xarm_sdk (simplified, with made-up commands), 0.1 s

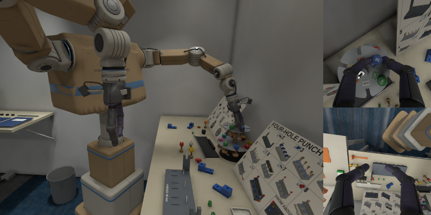R 347 -254 1097, 0 0 -100, -57 82 0, 38, tips 0 -27 146, 0 27 147. L 576 377 971, 40 0 -92, -1 -100 0, 18, tips 0 18 145, 0 -16 146. Base. Camera 681 -545 1291, -53 81 -26, 83 55 1
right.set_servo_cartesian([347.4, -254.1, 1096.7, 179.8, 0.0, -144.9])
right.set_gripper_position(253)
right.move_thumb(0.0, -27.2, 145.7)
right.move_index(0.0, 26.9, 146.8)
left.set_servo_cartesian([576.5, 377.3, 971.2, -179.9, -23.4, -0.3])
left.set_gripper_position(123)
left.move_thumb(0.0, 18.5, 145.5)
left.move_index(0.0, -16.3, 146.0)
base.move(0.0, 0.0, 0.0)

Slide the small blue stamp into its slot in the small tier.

right.set_servo_cartesian([347.3, -254.0, 1096.8, 179.8, 0.0, -144.9])
right.move_index(0.0, 27.5, 146.8)
left.set_servo_cartesian([576.0, 378.0, 971.1, -179.8, -23.3, -0.3])
left.set_gripper_position(23)
left.move_thumb(0.0, 8.5, 141.5)
left.move_index(0.0, -3.3, 141.0)
base.move(0.0, -0.1, 0.0)
